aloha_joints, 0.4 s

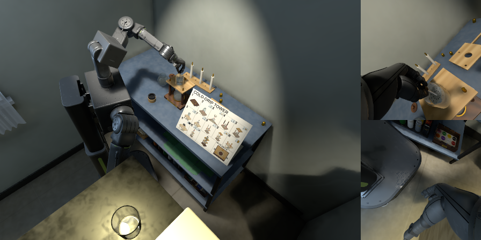R joints -33 28 -31 56 29 -14 16, -48 -299 439, -62 8 -78, 78 0 -62, 81, tips 13 -10 103, 18 89 104, 3 90 105, -11 90 102, -24 88 86. L joints 123 47 -121 117 68 -70 86, 527 191 1048, 2 1 -100, -98 -22 -2, 6, tips 13 -29 105, 21 -47 106, 5 -48 105, -9 -36 47, -18 -35 42. Torso joints 712. Base. Camera 25 -834 1952, 29 56 -78, 91 -41 4
[2.154, 0.824, -2.104, 2.048, 1.195, -1.220, 1.506, 0.07, 0.013, -0.029, 0.105, 0.021, -0.047, 0.106, 0.005, -0.048, 0.105, -0.009, -0.036, 0.047, -0.018, -0.035, 0.042, -0.575, 0.489, -0.541, 0.982, 0.509, -0.253, 0.272, 1.00, 0.013, -0.010, 0.103, 0.018, 0.089, 0.104, 0.003, 0.090, 0.105, -0.011, 0.090, 0.102, -0.024, 0.088, 0.086, 0.712, 0.000, 0.000, 0.000]

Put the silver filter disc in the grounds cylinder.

[2.111, 0.815, -2.143, 2.062, 1.123, -1.186, 1.565, 0.00, 0.015, -0.043, 0.101, 0.019, -0.040, 0.103, 0.005, -0.043, 0.103, -0.009, -0.035, 0.047, -0.018, -0.035, 0.042, -0.576, 0.489, -0.540, 0.984, 0.508, -0.254, 0.273, 1.00, 0.013, -0.010, 0.103, 0.018, 0.089, 0.104, 0.003, 0.090, 0.105, -0.011, 0.090, 0.102, -0.024, 0.088, 0.086, 0.712, 0.000, 0.000, 0.000]
